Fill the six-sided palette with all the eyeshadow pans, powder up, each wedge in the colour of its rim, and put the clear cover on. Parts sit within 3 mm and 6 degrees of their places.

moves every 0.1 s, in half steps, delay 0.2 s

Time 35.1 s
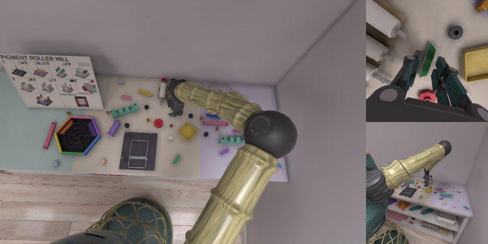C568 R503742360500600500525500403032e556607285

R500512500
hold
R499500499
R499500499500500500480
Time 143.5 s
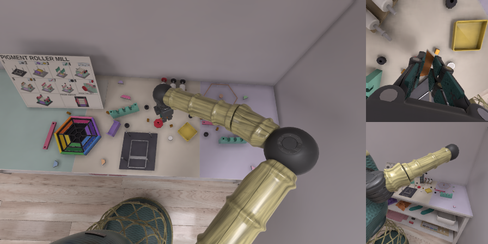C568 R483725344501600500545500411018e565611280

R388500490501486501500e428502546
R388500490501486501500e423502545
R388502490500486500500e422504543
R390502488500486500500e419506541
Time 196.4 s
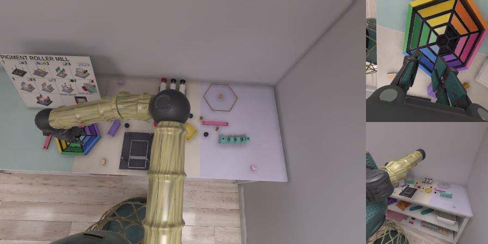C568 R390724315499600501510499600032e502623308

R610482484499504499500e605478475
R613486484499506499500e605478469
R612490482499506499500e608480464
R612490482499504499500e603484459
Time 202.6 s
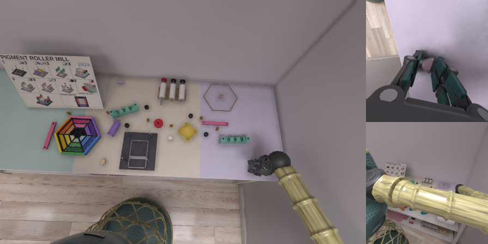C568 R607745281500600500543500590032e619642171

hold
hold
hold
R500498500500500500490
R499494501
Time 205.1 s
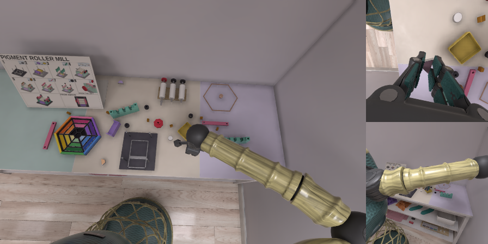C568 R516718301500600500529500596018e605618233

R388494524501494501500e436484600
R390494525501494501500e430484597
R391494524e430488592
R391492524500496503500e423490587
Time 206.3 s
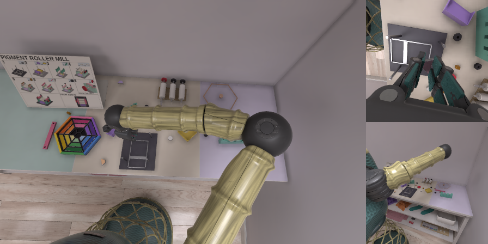C568 R444714317500600500517500598018e552612290

R390502522501496501500e402512546
R388504524501494501500e397514543
R390506525501494501500e399516538
R391508524501496501500e402518532
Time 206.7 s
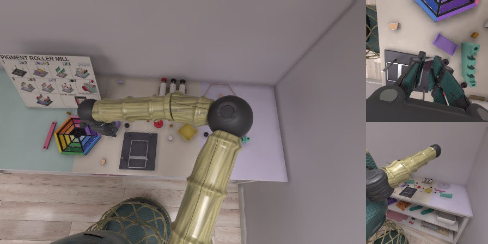C568 R420715322500600500514500599018e530614300

R391512524501496501500e398520528
R392516525501494501500e399524524
R394522524501494501500e399534521
R399528524501496501500e402532515
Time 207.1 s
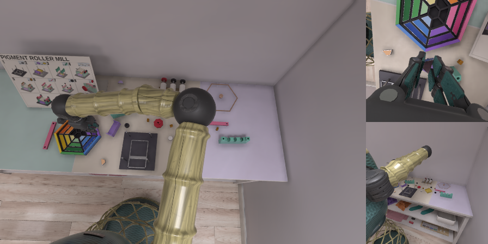C568 R396717327499600500510500599018e508618306

R411536521501496501500e409536511
R426542517501496501500e425538507
R448548512501496501500e445538504
R467552510e460536503
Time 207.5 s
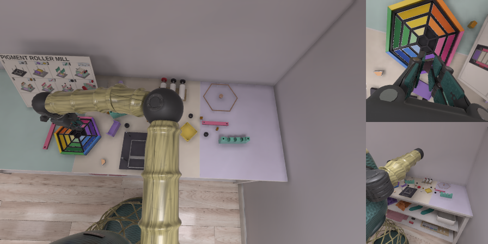C568 R377724331499600499507501600018e488626309

R483548506503498500500e477536503
R494542503e490526501
R500534500501498501500e493518501
R503524500e499516501
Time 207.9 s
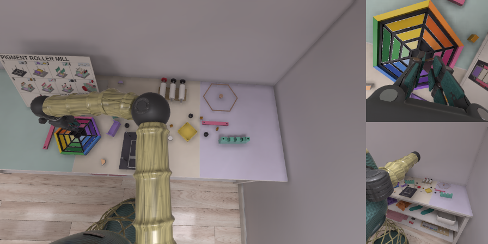C568 R371735332499600500505500600018e482633309

hold
hold
hold
R500500500
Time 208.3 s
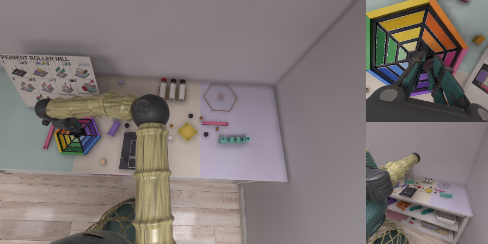C568 R372738332499600501504499600018e482635310

hold
R501502499
R504502499
hold
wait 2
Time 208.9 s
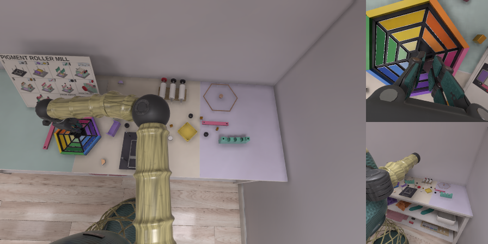C568 R372738332499600501504499600018e482635310

R497510497e497514500
R497520497499500499500
R499520499
R499512501500500500510
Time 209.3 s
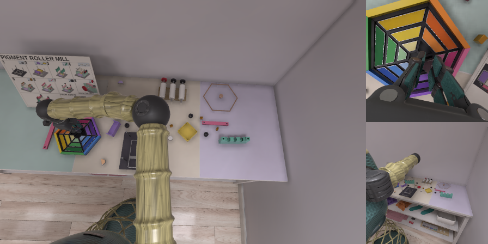C568 R372741331499600500504500600018e482638310

R499510499500500500506
hold
hold
hold
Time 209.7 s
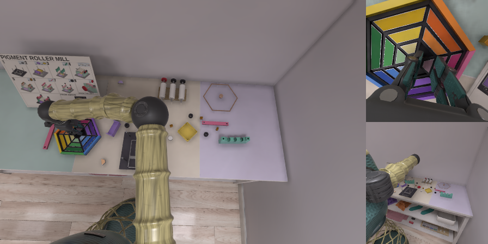C568 R372743332499600500504500600024e481639310

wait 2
R506474503
R517450506501500501508e525470500
R541438516503500500500e550460499
R568444526e568460497
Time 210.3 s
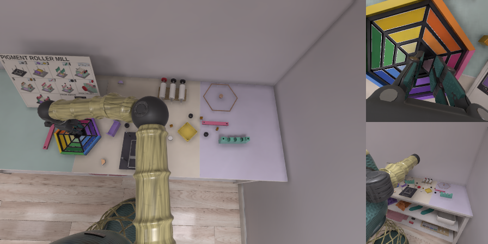C568 R373739332499600500504500600024e483635310

R586454536501502499500e582462495
R593470540e581474493
R593480546501502499500e576484492
R592486553e572490490
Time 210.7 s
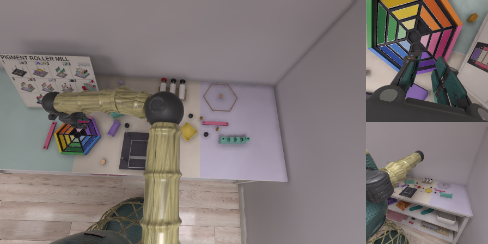C568 R388728338499600502505498600032e499628309

R585492560503500500500e564496490
R580494570503502500500e555498490
R570498580e538504493
R559500588501502499500e524512496
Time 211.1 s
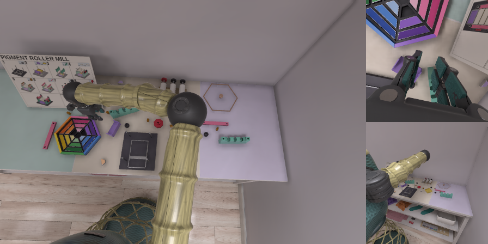C568 R407725350499600504506497600032e514626307

R543504595504500499500e504522501
R531504599504500499500e486524506
R517508602e465528510
R505508605504502499500e453530510
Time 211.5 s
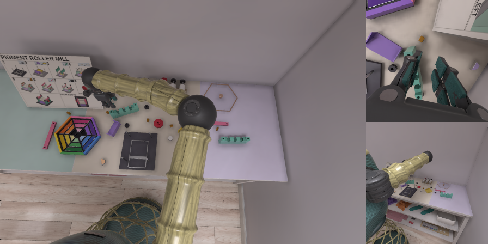C568 R419726369499600505507495600032e515631307

R498512603e442534510
R492514598506502500500e431536512
R491516588e432536508
R488518576e429538508
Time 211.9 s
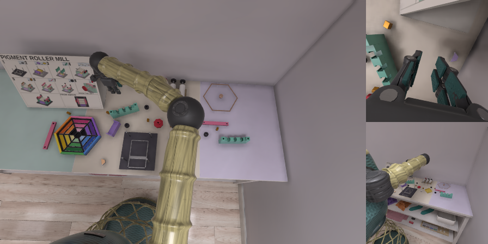C568 R421728391500600505508495600032e503638309

R488524562504500499500
R490532547
R494532528
R496534510504502499500
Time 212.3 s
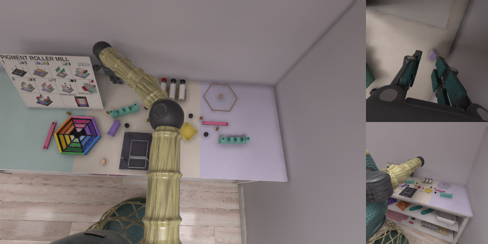C568 R419733406500600507508493599032e489646310

R496528501
R497522500503500500500
hold
R499504499
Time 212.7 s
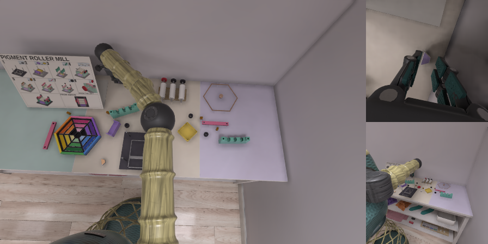C568 R419739409501600508509492599032e486650310

hold
hold
hold
hold
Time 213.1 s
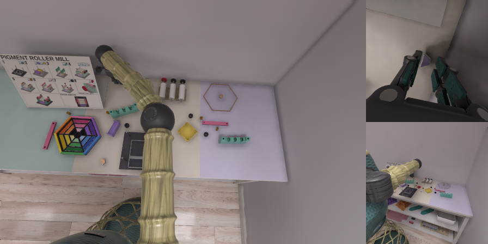C568 R419740409501600509509491599032e486650310

R500514500e499518499
R499526499
R500528500500502500500
R500518500
R500508500500500500500
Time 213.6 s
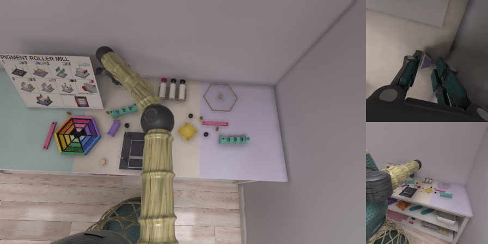C568 R419744409501600509509491599032e485654309

R500502500
hold
R500500500500500500480
hold
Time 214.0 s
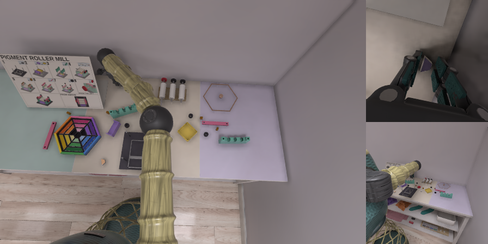C568 R419746409501600509509491599032e485655309

hold
hold
hold
hold
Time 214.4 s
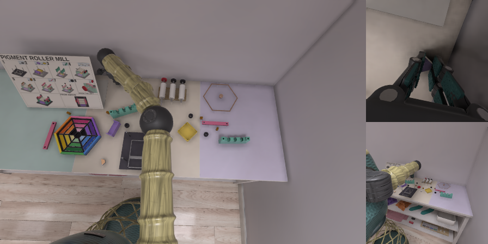C568 R419746409500600509509491599018e485655309

R499474499500494500490
R499450496500488500500
R500428489500478500500
R499422482497468500500e535456502
R496420473497462500500e541456502
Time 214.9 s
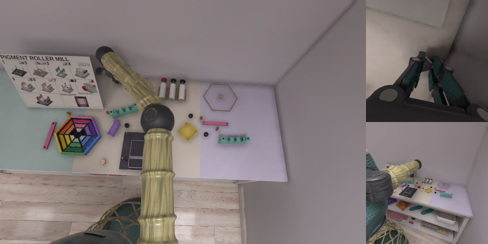C568 R419739408500600509503491600018e488648310

R495424463497462500500
R493430450497462500500
R492434443497462500500
R489444435497462500500e545460495
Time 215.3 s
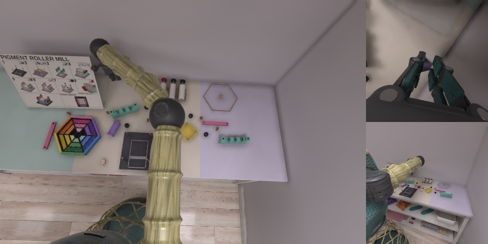C568 R418722402498600508476492597018e498637309

R485450431496462499500e542468492
R483458426496462499500e541472490
R482462425497462500500
R479468422497462500500
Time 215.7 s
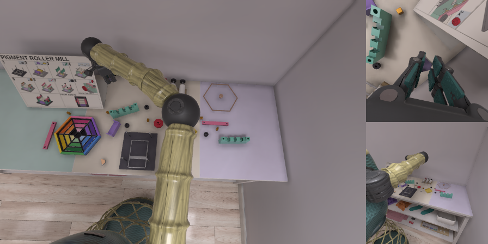C568 R415710388497600506450493586018e508628308

R475472421496462499500e521478493
R469476421496462499500e513486496
R465482422496462499500e506490497
R461486423497462500500e499488499
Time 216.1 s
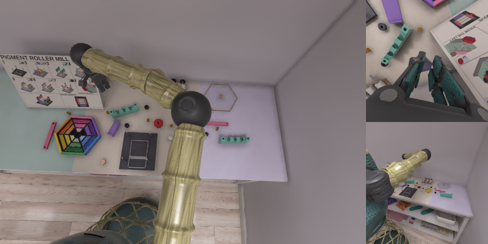C568 R410703371496600504428494569018e513623306

R458488423497462500500e492490500
R452492426499462499500e484492501
R449498429499462499500e476498504
R447506432499462499500e469502506
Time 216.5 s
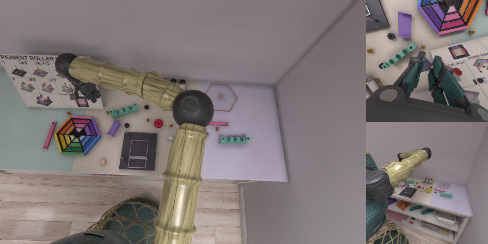C568 R402700355496600502411496546018e512620306

R447514435499464499500e465510507
R447526440499462499500e460518508
R448536445499462499500e458522508
R452548452499464499500e458528508
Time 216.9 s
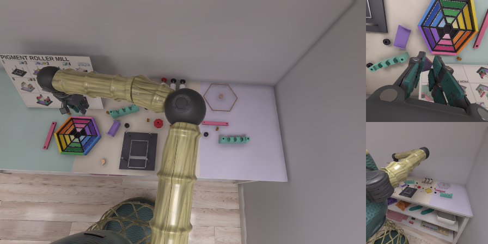C568 R391702341497600501402497519018e504622307

R458558457500464500500e460534508
R468568467500462500500e467538507
R477572477500464500500e475542506
R485570484500468500500e482542504
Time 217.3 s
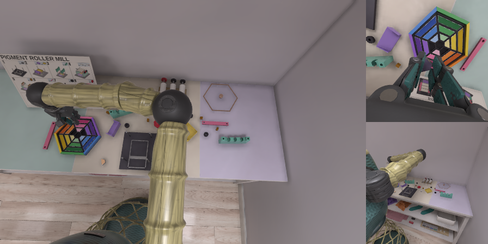C568 R381713331498600499400498491018e496629309

R490564490501472499500e486540503
R496554493501476499500
R500548497500478500500
R500540500500482500500
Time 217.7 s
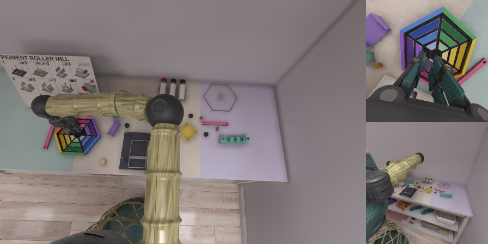C568 R378728328499600499405499469018e492637310

R499532499500486500500e494522503
R499524499500488500500e500518500
R500518500500492500500e497510500
Re500506500
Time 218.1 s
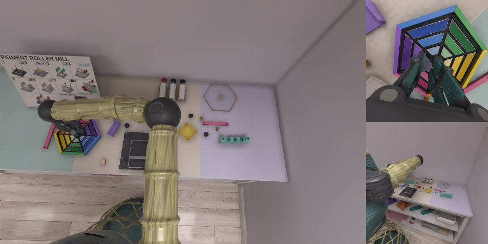C568 R378736328500600499410499457018e491641310

hold
hold
hold
R501512499
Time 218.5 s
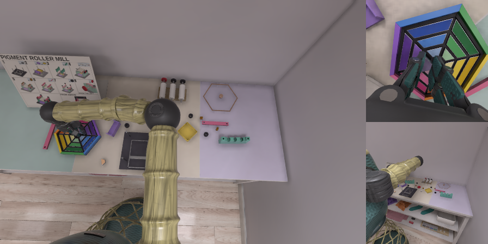C568 R378738328500600499411499455018e491642310

R503522500501498499500
R500522500
R500514500500500500510
R500508500500500500505
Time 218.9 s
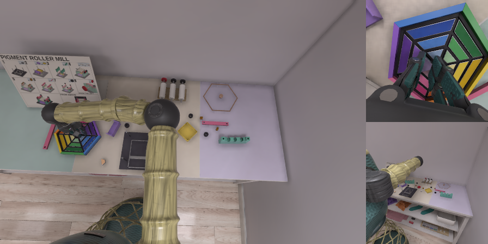C568 R378741328500600499411500454018e490643310

hold
hold
hold
hold
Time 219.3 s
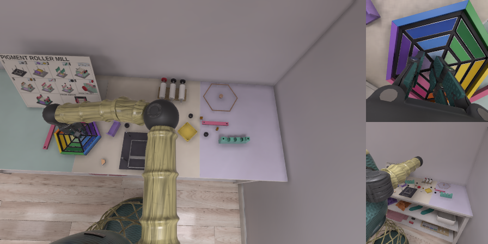C568 R378742328500600499411500454023e489644310

R507480493500502500500e510492501
R517462480500504500509
R536462456500508500500e541472499
R553472434500510500500e558472496
R564484425500512500500e562476495
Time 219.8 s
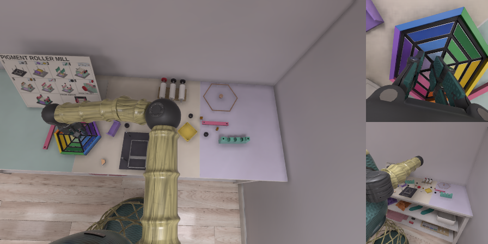C568 R381737325500600500410500456028e495640310

R565490424497512500500e565482492
R560492427497512500500e557484492
R557500430499510499500e551490492
R553498439499510499500e545488492
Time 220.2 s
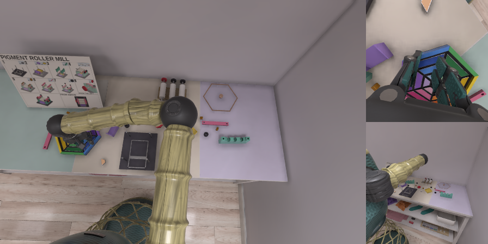C568 R394734309500600500407500464032e508635308

R548506444499508499500e537498492
R538508454499508499500e531498494
R533512459499506499500e527502496
R523516469499504499500e517510497
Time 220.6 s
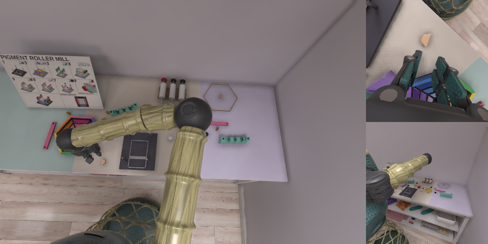C568 R405735297500600500405500470032e517634306

R518522476499504499500e513512499
R511518486500504500500e507512499
R504514493e503506500
R501510496
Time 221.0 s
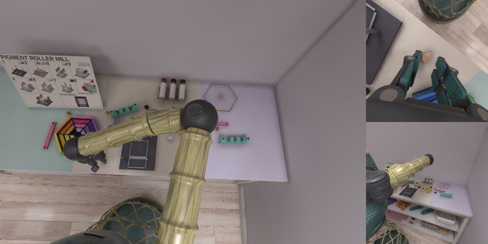C568 R410738291500600500404500474032e520636306

hold
hold
hold
R500510503500502500500
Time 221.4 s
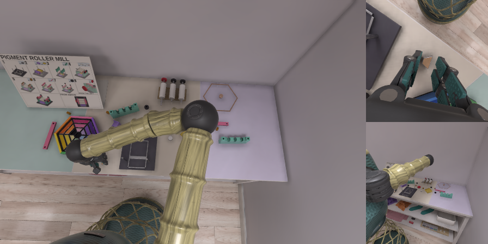C568 R410740290500600500403500474032e520636306

R500522503
R500526500
R500520500e500520500
R500514500e503516500
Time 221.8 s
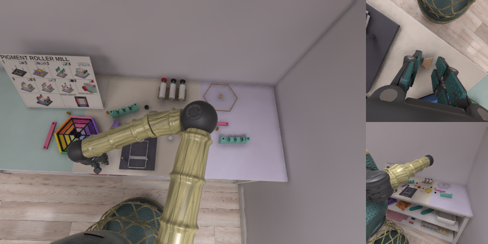C568 R410743290500600500403500475032e519638306

R500508500
R499502501
hold
R500500500
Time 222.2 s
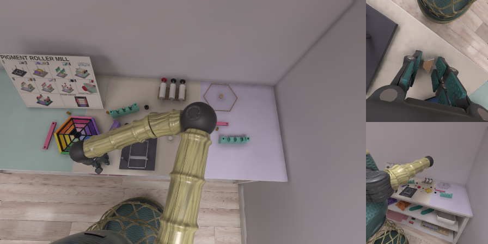C568 R410746290500600500403500475032e519640306

R501500499500500500480
hold
hold
hold
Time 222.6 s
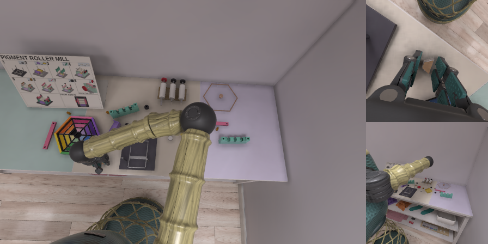C568 R410746290500600500403500475018e519640306

hold
hold
R499500501500500500490
hold
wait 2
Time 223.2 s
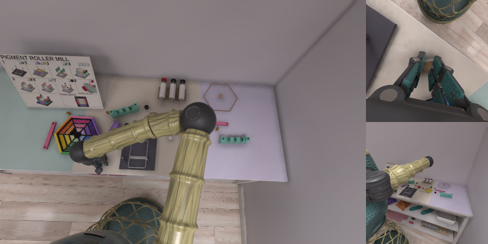C568 R410746290500600500403500475018e519640306

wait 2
R496474501500506500500
R489450508500512500500e501474499
R466438528500522500500e486470503
R446444548499530499500e465482507
R428456563500536500500e445486510
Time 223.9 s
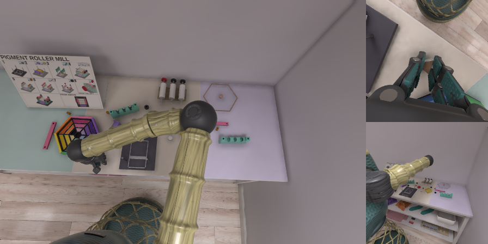C568 R408739292500600500402500481018e518636306

R422474566500536500500e438500511
R420480570500536500500e432504511
R420488570501536501500e425508510
R421496568503536500500e431512507
